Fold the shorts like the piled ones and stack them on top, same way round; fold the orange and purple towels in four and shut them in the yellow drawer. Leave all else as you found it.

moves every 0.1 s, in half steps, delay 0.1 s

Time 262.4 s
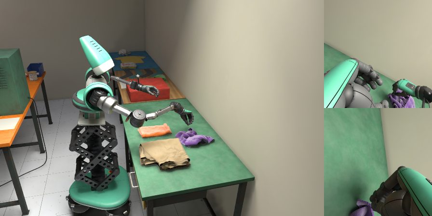C526 R554740685537591481546500589000t513540624i521549625m504550625r487551622l472553609e463695618 L489700737549524416413500450030t515475624i521431625m504431625r487430622l473428609e375687814

R493512512t501492500i501512502m500508501r500508500l500508501
R493514512t501487499i501512500m500513500r500513500l500513500
R495514510t500487500i500515500m500512500r500509499l500508500
R498512507t500492500m500509500r500508500l501507500
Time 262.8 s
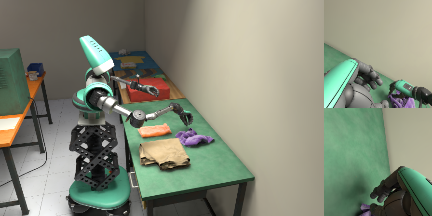C526 R553743688537591481546500589016t514530624i522560626m504562625r487562622l472564609e462697619 L489700737549524416413500450030t515475624i521431625m504431625r487430622l473428609e375687814

R500514503m500504500r500504500l500504500
R503514500
R504514499i500500499
R506514497t501501500l500501500
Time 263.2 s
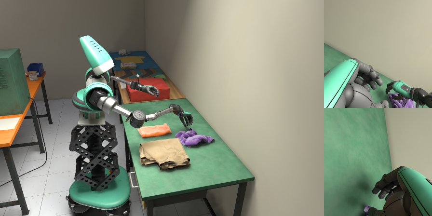C526 R554746688537591481546500589025t514526624i522567626m504566625r487566622l472568609e462698620 L489700737549524416413500450030t515475624i521431625m504431625r487430622l473428609e375687814

R509516495i499499499
R511516495
R513516493
R514514492
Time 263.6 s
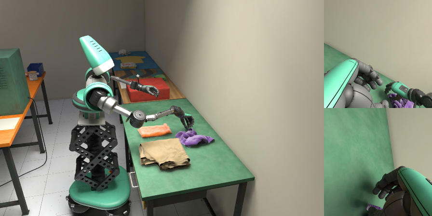C526 R556751687537591481546500589024t515527624i521566625m504566625r487566622l472568609e462698622 L489700737549524416413500450030t515475624i521431625m504431625r487430622l473428609e375687814

R513510491
R509506492
R504504496
hold
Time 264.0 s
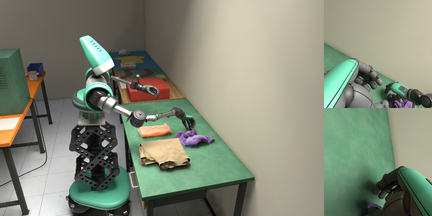C526 R558752685537591481546500589023t515527624i521566625m504566625r487566622l472568609e463698624 L489700737549524416413500450030t515475624i521431625m504431625r487430622l473428609e375687814

hold
hold
R501502499t500504500i500496500m500495500r500495500l500495500
R503504497
Rm500495500r500495500l500494500
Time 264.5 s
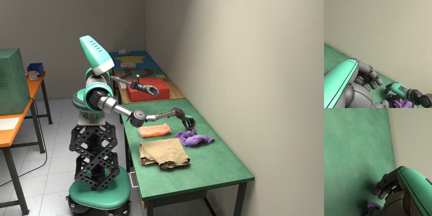C526 R558753685537591481546500589018t515530624i521563625m504562625r487563622l472565609e463698624 L489700737549524416413500450030t515475624i521431625m504431625r487430622l473428609e375687814

Rt500503500i500496500m500495500r500494500l501494500
Rt500503500m500495500r500495500l501494500
Ri500496500m500495500r500494500l500494500
Rt500503500i500496500m500495500r500494500l500494500
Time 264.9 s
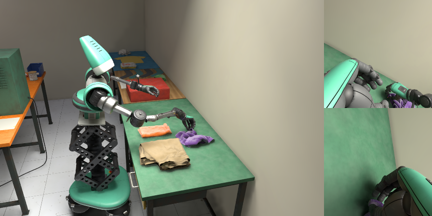C526 R558753685537591481546500589010t515533624i521559625m504556625r487556622l473558609e463698624 L489700737549524416413500450030t515475624i521431625m504431625r487430622l473428609e375687814

Rt500503500i500496500m500495500r500494500l500494500
Rt500504500i500496500m500495500r500494500l500494500
Rt500504500i500496500m500495499r500494500l500495500
Rt500504500i500496500m500495499
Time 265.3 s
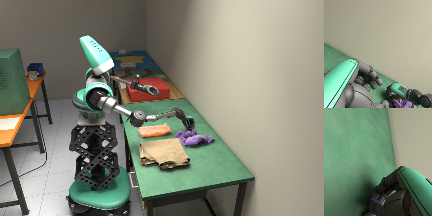C526 R558753685537591481546500589001t515537624i521555625m504551626r487549622l472550610e463698624 L489700737549524416413500450030t515475624i521431625m504431625r487430622l473428609e375687814

Rt500505500i500495500m500496500
Rt500506500i500495500
Rt500507500i500494499
Rt501510497m500495498
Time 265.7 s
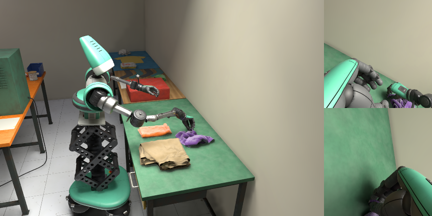C526 R558753685537591481546500589000t515537626i521552626m504550627r487547622l472549610e463698624 L489700737549524416413500450030t515475624i521431625m504431625r487430622l473428609e375687814

Rt502525490i499487494m501491495
Rt504537482i498480491m501488493
Rt505540479i497478490m502487493
hold
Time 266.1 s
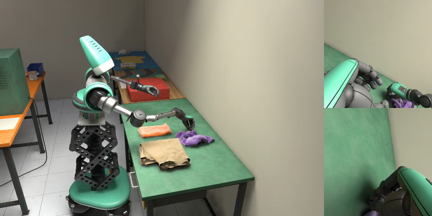C526 R558753685537591481546500589000t516540625i521549625m507550627r487547622l472549610e463698624 L489700737549524416413500450030t515475624i521431625m504431625r487430622l473428609e375687814

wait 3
Rm503489493
hold
R500498500
R499490499
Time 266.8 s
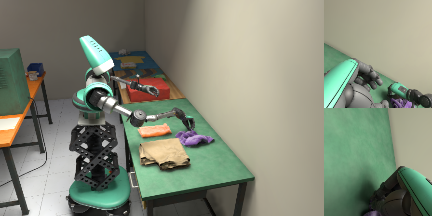C526 R558753685537591481546500589000t514541625i521548625m502548626r487547622l472549610e463698624 L489700737549524416413500450030t515475624i521431625m504431625r487430622l473428609e375687814

R499482499
R497476500
R497472503
R496468501
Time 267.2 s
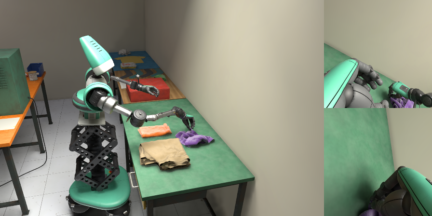C526 R558748685537591481546500589000t514541625i521548625m502548626r487547622l472549610e463697623 L489700737549524416413500450030t515475624i521431625m504431625r487430622l473428609e375687814

R497468500
R497476500
R499484501
hold
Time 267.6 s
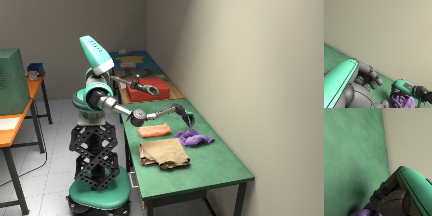C526 R557743685538591481546500589000t514541625i521548625m502548626r487547622l472549610e463696621 L489700737549524416413500450030t515475624i521431625m504431625r487430622l473428609e375687814

hold
hold
hold
R500480494504504499500
R502458490509508495500e499488473
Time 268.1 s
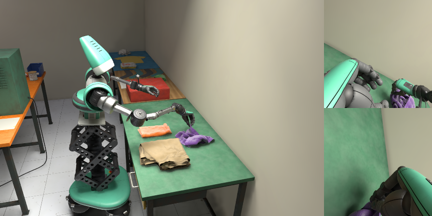C526 R557742685537591481546499589000t514541625i521548625m502548626r487547622l472549610e463696620 L489700737549524416413500450030t515475624i521431625m504431625r487430622l473428609e375687814

R502438484513510493500
R502430482516512493500
R503424480517514495500
R502424482516514493500
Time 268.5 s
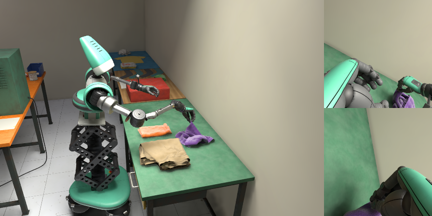C526 R558729682540591487553488584000t514541625i521548625m502548626r487547622l472549610e462693613 L489700737549524416413500450030t515475624i521431625m504431625r487430622l473428609e375687814

R502422482516514493500
R501424483516514493500
R499424484519514494500
R498424483519514494500
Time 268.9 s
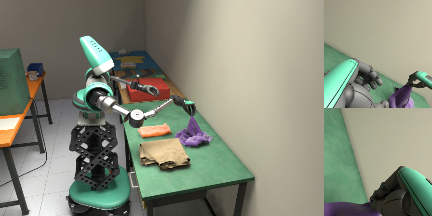C526 R558713678544590494561476576000t514541625i521548625m502548626r487547622l472549610e461690607 L489700737549524416413500450030t515475624i521431625m504431625r487430622l473428609e375687814

R498424483516514493500
R496422481516514493500e495484480
R495422483517514492500e495482480
R495424483517514492500e496484481
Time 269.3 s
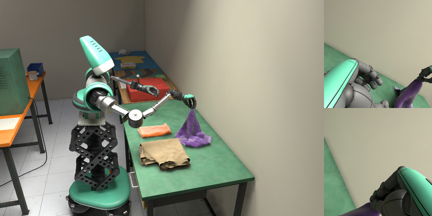C526 R558694674549587501567462563000t514541625i521548625m502548626r487547622l472549610e460687603 L489700737549524416413500450030t515475624i521431625m504431625r487430622l473428609e375687814

R493424484517514492500
R492424486517516495500
R493422490517516495500
R493424493517514492500
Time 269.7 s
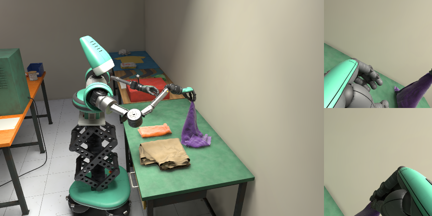C526 R557680672553585506571452552000t514541625i521548625m502548626r487547622l472549610e460684601 L489700737549524416413500450030t515475624i521431625m504431625r487430622l473428609e375688814

R492424494516512493500
R493422496514512495500
R494422497513512493500
R493422498513512493500
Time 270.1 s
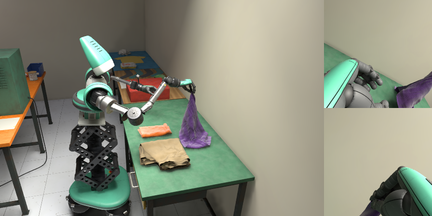C526 R555663671557581511573443539000t514541625i521548625m502548626r487547622l472549610e461681602 L489700737549524416413500450030t515475624i521431625m504431625r487430622l473428609e375688814

R493422498514512495500e510474510
R494422497514512495500
R493422498513512493500
R494426500513512493500
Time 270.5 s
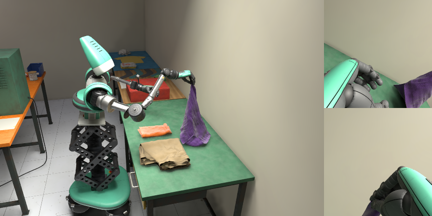C526 R554646670562577514573437526000t514541625i521548625m502548626r487547622l472549610e464676605 L489700737549524416413500450030t515475624i521431625m504431625r487430622l473428609e375687814

R496440501511508495500
R497458500507506496500
R499478499
hold
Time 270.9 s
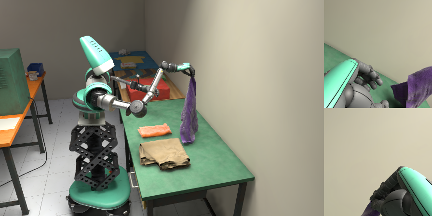C526 R553635670565574516572433517000t514541625i521548625m502548626r487547622l472549610e465672608 L489700737549524416413500450030t515475624i521431625m504431625r487430622l473428609e375687814

hold
hold
hold
hold
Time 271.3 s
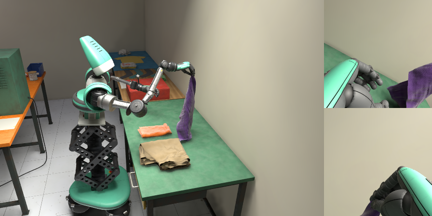C526 R554635670565574515572433517000t514541625i521548625m502548626r487547622l472549610e465672608 L489700737549524416413500450030t515475624i521431625m504431625r487430622l473428609e375687814

hold
hold
R499500501
hold
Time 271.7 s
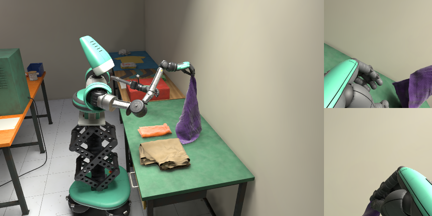C526 R554635670565574515572433517000t514541625i521548625m502548626r487547622l472549610e465672608 L489700737549524416413500450030t515475624i521431625m504431625r487430622l473428609e375687814

R497496500 L500494500
R497484500e498494507 L500484500499500499500e495500494
R496468498e497484514 L497472500e490496490
R496456498501500499500e495472515 L497460500e489486488
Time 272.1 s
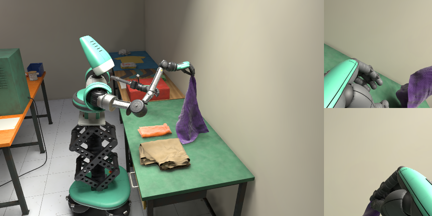C526 R553632670565574516572433517000t514541625i521548625m502548626r487547622l472549610e465671610 L489698737549523416413500450030t515475624i521431625m504431625r487430622l473428609e374687813

R496452498e495466518 L497454500e492480488
R499444499e497458520 L499444499e493474490
R500448500e495458518 L500448500e495472491
R501456501e495460513 L500456500e495474491
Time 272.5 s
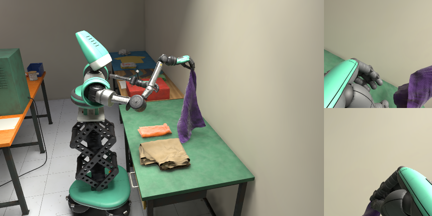C526 R553621670566574516572432517000t514541625i521548625m502548626r487547622l472549610e464662614 L489687737549523416413501450030t515475624i521431625m504431625r487430622l473428609e373681811

R501462501e494464508 L500462500e495474491
R500462500e494464508 L500464500e495474491
R500460500e494462508 L500460500e496472490
R500458500e494460508 L500458500e496470490
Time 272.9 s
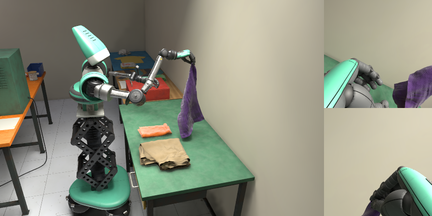C526 R553612670566574516572432517000t514541625i521548625m502548626r487547622l472549610e463654616 L489678737549523416413501450030t515475624i521431625m504431625r487430622l473428609e372676809

R500458500e494460508 L500458500e496470490
R500458500e495460510 L500458500e497468491
R500460500e495462510 L499460499e497470491
R500460500e497462508 L500460500e496472490
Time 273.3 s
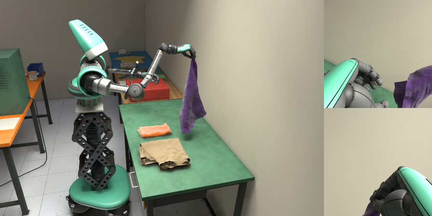C526 R553602670566574516572432517000t514541625i521548625m502548626r487547622l472549610e462645618 L489668737549523416413501450030t515475624i521431625m504431625r487430622l473428609e371669807

R500462500e497462508 L500462500e496474490
R500462500e497464508 L500462500e498476489
R500464500e497466511 L500464500e496478487
R501466501e497468511 L500466500e495480486
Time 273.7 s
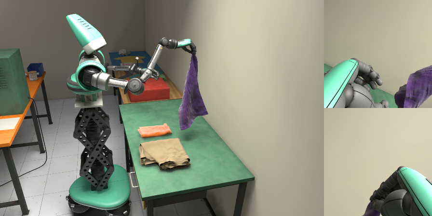C526 R553595670566574516572432517000t514541625i521548625m502548626r487547622l472549610e461637620 L489660737549523416414501450030t515475624i521431625m504431625r487430622l473428609e370663805

R501476501e497476508 L500476500e493488484
R500490500e500492508 L500490500e496504484
Le499510490
hold
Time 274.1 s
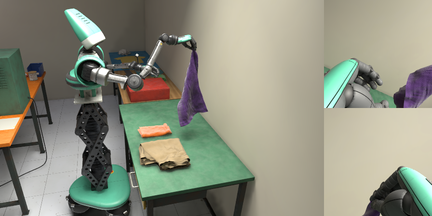C526 R553591670566574516572433517000t514541625i521548625m502548626r487547622l472549610e460635621 L489656737549523416414501450030t515475624i521431625m504431625r487430622l473428609e369663802

hold
hold
hold
hold
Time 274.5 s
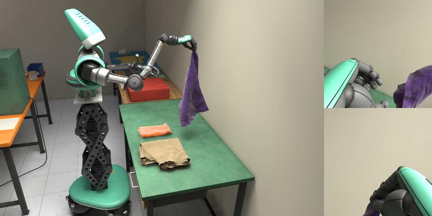C526 R553591670566574516572433517000t514541625i521548625m502548626r487547622l472549610e461635621 L489657737549523416414500450030t515475624i521431625m504431625r487430622l473428609e369663802

hold
hold
hold
hold
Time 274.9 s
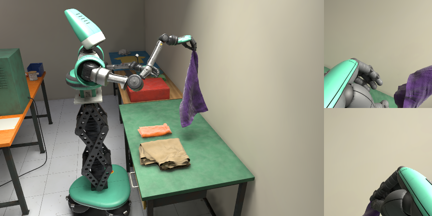C526 R553591670566574516572432517000t514541625i521548625m502548626r487547622l472549610e461635621 L489656737549523416414501450030t515475624i521431625m504431625r487430622l473428609e369663802

hold
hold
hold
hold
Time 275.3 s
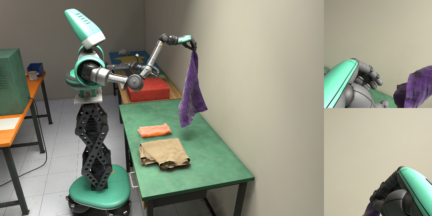C526 R553591670566574516572432517000t514541625i521548625m502548626r487547622l472549610e461635621 L489656737549523416414501450030t515475624i521431625m504431625r487430622l473428609e369663802

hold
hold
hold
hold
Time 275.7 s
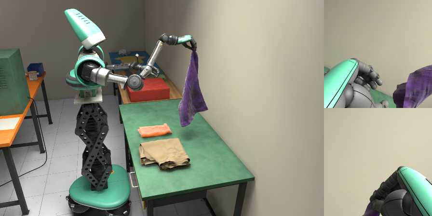C526 R553591670566574516572432517000t514541625i521548625m502548626r487547622l472549610e461635621 L489656737549523416414501450030t515475624i521431625m504431625r487430622l473428609e369663802

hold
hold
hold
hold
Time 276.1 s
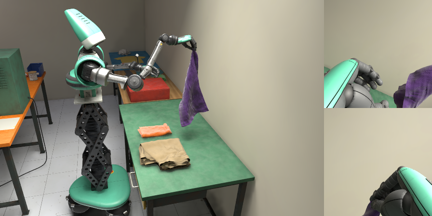C526 R553591670566574516572432517000t514541625i521548625m502548626r487547622l472549610e461635621 L489656737549523416414501450030t515475624i521431625m504431625r487430622l473428609e369663802

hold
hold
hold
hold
